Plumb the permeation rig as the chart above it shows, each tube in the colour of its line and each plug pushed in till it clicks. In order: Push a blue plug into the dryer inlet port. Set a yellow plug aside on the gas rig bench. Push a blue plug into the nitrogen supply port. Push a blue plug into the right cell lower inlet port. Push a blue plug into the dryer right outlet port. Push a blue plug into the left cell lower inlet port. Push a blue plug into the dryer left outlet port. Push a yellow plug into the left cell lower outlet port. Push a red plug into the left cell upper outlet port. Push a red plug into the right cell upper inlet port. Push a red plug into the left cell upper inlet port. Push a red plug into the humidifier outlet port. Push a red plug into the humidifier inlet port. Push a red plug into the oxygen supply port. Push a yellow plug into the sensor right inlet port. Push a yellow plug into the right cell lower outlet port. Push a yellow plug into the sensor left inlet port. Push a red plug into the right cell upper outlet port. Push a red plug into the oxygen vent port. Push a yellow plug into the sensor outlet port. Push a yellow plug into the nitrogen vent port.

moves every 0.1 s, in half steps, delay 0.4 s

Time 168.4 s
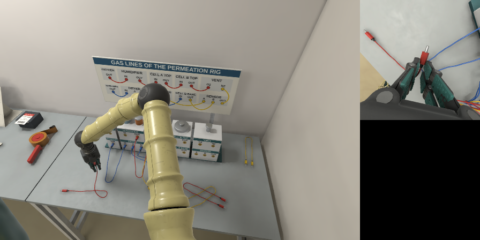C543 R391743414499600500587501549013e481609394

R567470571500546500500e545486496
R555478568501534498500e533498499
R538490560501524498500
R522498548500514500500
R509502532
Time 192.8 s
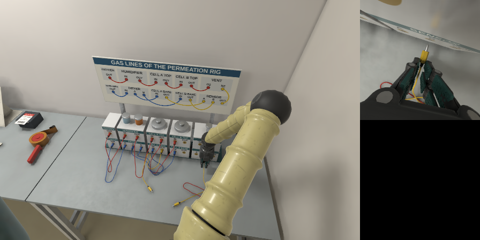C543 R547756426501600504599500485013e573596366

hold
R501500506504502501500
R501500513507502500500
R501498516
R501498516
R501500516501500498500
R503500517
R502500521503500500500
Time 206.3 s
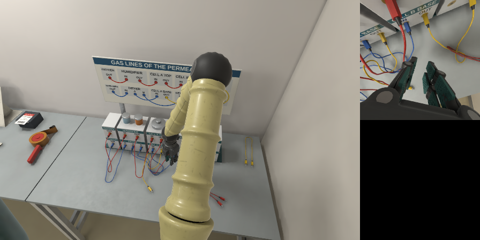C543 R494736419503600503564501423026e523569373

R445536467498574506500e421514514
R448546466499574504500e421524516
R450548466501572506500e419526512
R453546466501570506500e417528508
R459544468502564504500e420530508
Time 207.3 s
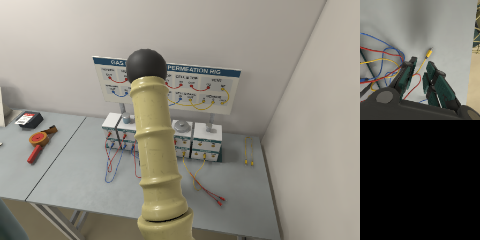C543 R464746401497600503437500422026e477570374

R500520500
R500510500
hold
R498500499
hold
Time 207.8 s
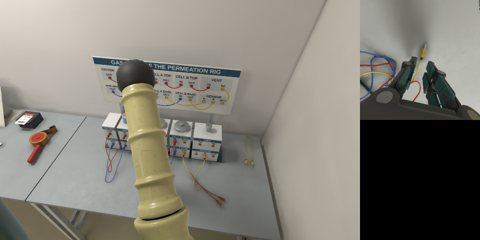C543 R461757398497600505424501435026e470580379

hold
hold
hold
R500512500
R500526500
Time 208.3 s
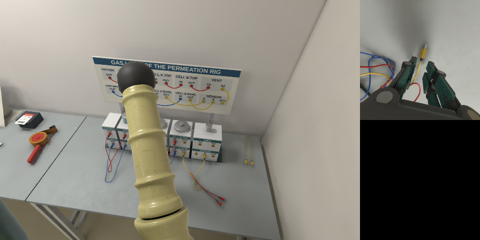C543 R461759398497600505424500435026e470582380

R500538500499500502500
R500542500
R500532500
R498518499
R498508499
hold
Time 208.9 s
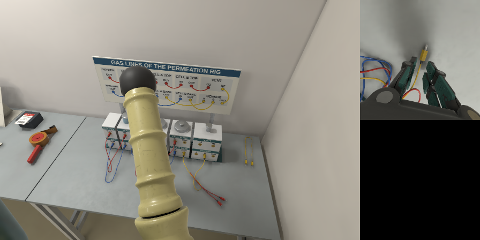C543 R461765398496600504424500435026e470587383

hold
R500498500500500500474
R498498499
hold
hold
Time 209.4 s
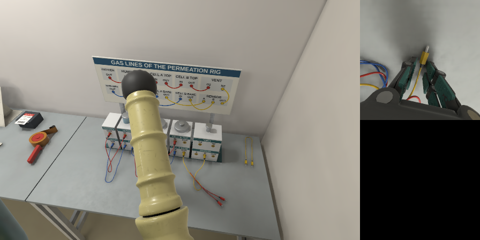C543 R461769398496600504424500435026e470591385

hold
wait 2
R501490498
R501476498
R500456500
R500440500500498500500
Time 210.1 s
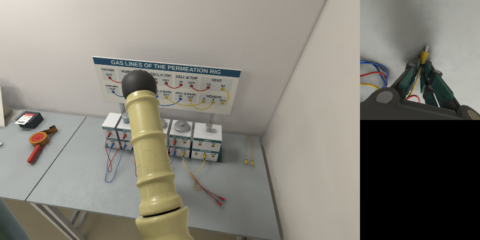C543 R461769398496600504424500435013e470591385

R508432499500490500500
R520434497498482499500
R537450497498468499500
R554470498500454497500
R570488497500440497500
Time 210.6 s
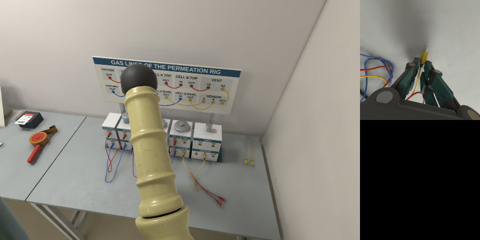C543 R461760398496600505424500435013e471583381

R576498494498434499500
R580498496500432497500
R580496502500430497500
R580494509500430497500
R581492515501430496500e585498496
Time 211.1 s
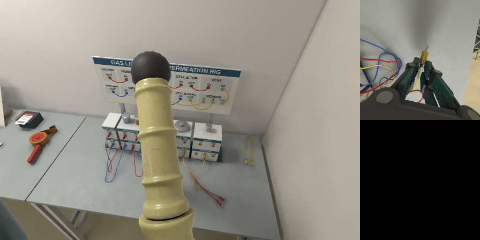C543 R471749398496600503447500415013e484572377

R581488522502430497500e592496490
R583486526502430497500e598498485
R581486528502432497500e605502483
R580488529502432497500
R578496535502430497500
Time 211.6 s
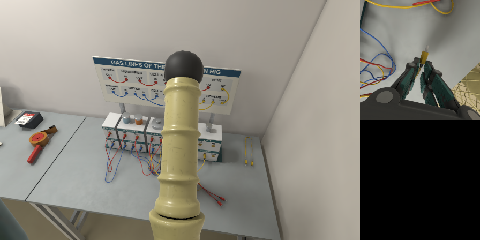C543 R495748399497600499518500402013e508572377

R574504545502430497500
R565512553502434497500e607546482
R556520559504438498500
R542526558503450500500
R530530557503464500500
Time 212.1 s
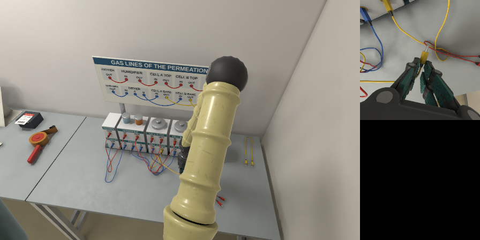C543 R518745407499600500575501434013e539574371

R519528549503478500500
R510524537501490498500
R502518524
R499510514503500500500e500514507
hold
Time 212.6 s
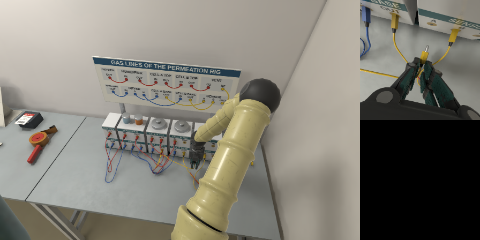C543 R532751422500600500598501480013e563589369

hold
R497500500
R497500500
hold
hold
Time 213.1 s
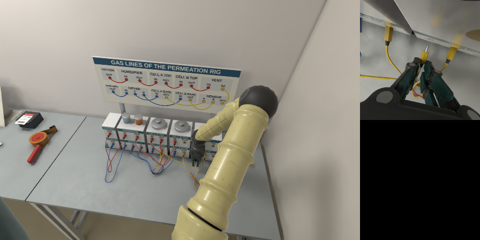C543 R534755428500600501599500484013e565595371

hold
R501498506498498499500
R502498514
R501498516
R502500514
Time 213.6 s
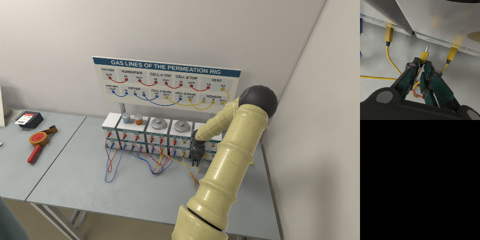C543 R534756428500600502599500484013e565595371

R500500510508498499500
R501502506516498499500
R500500507513500499500
R501498513
R503498517504500498500
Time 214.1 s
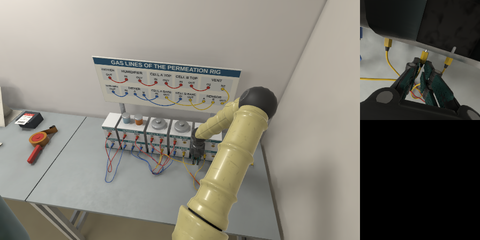C543 R534755432500600501599500485013e565597372

R503498520
R501498518
hold
R500498503502500501500
R497498498500500500500
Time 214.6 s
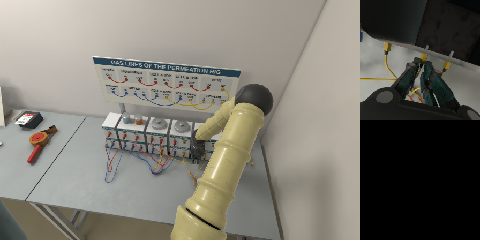C543 R535756433501600508599500486013e561595373

hold
R498498496
hold
hold
R500498497500500500515
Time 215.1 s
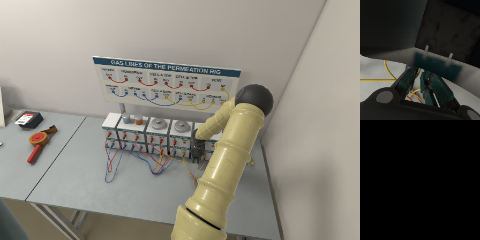C543 R535756434501600508599500485013e561595373

R498498496500500500508
Re511502496
hold
R501500498
hold
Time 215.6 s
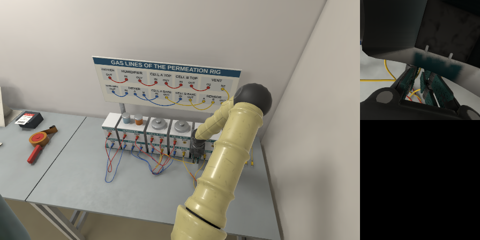C543 R535756434501600508599500485013e561595373

R498496496
R497488488
R496482475500504500500
R496476458500510500500
R498474442497522500500
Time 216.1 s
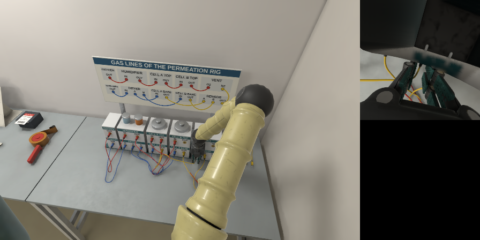C543 R535756434501600508599500485021e562595373

R501478431494536501500
R509486434494550501500
R515500442494562501500e463470500
R520508443493570502500
R522508444495572504500
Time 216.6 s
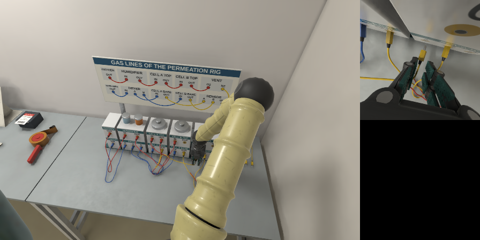C543 R535752427501600508597500477021e558587371

R523506445498572503500
R523506445498572503500
R525506446496570505500
R531506448496570505500
R532508449496570505500
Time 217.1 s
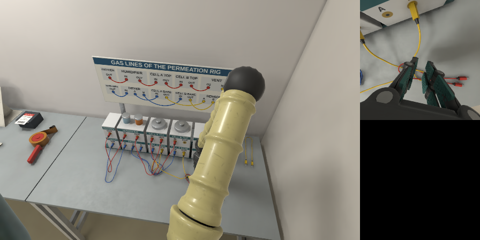C543 R539751410502600503568500426021e548579371

R532508449499570504500
R535506446499572504500
R538506446499572504500
R539508447500570503500
R538510448500566503500
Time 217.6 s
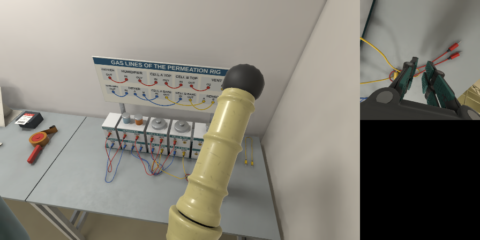C543 R547753396499600500506500400021e548577370

R533512455500558503500
R525514466502544501500
R517514477502528501500
R507512488500514500500
R504506495
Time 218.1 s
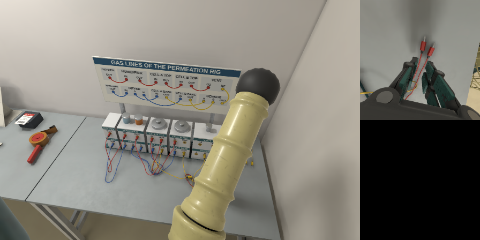C543 R557755381496600503442500418021e558578364

hold
R498498499500500500500
hold
R498500499
hold
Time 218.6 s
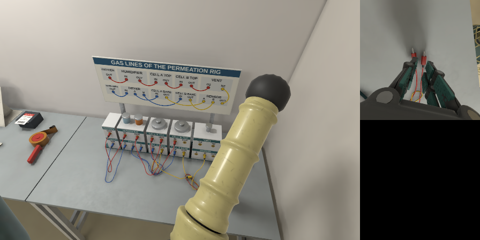C543 R561759376496600504424500435021e564581363

hold
hold
R490494507500494500500
R475490517502484501500
R456482530503470502500
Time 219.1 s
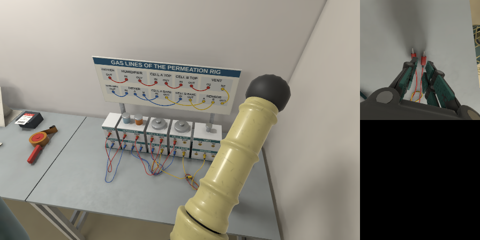C543 R561759375496600504424500435021e564581363

R439476542503458502500
R426470553502448504500
R416466560504438505500e477482501
R413462565502434507500e491484496
R414462566502434507500e502492494
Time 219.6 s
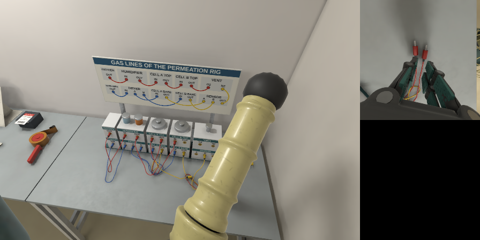C543 R557757378495600505430500428021e561579363

R418466564502436507500e512502494
R423470560501440506500e520512497
R438482551501450506500e520522503
R452498539501460506500
R471518523499476504500
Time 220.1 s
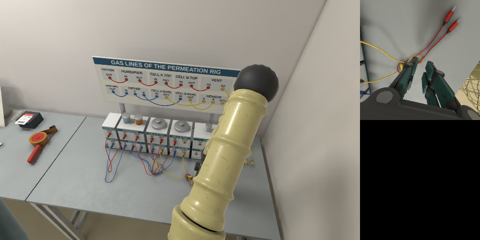C543 R536749394488599502478500402021e555575364

R485530514500488503500
R493540502
R498542499
R498540499
R498534499
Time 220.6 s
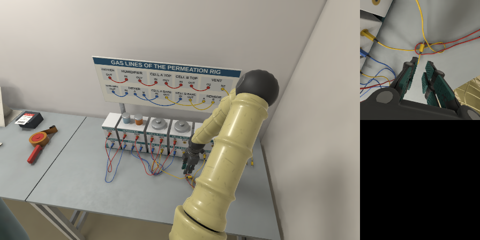C543 R519745409484599495527500404021e558580367

R500522500
R500512500
hold
hold
hold
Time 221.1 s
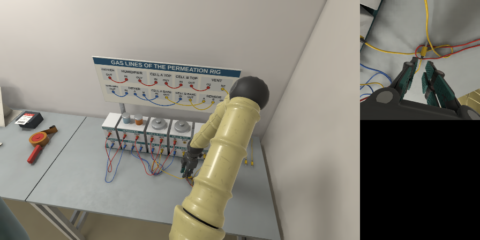C543 R518757409484599495529500404021e556589373

hold
hold
R498508499e505510504
R498516499
R501524498500502500500
R500528500
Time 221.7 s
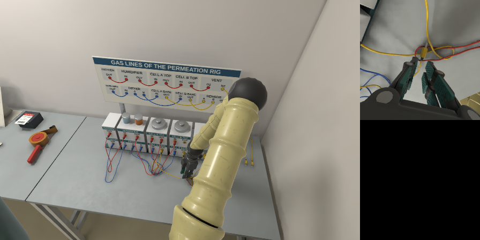C543 R518758409483599495528500404021e556590374

R498528499
R497522500
R498514499
R500508500
hold
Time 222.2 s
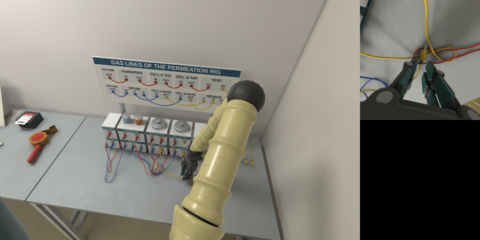C543 R518762409484599495528500404021e556594376

hold
R500500497498500499479
hold
R498500499500500500500
hold
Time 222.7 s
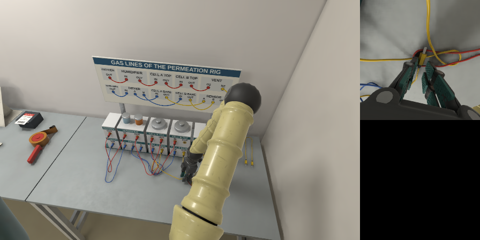C543 R518767409483599496528500404021e555598378

hold
R498498499
hold
hold
hold
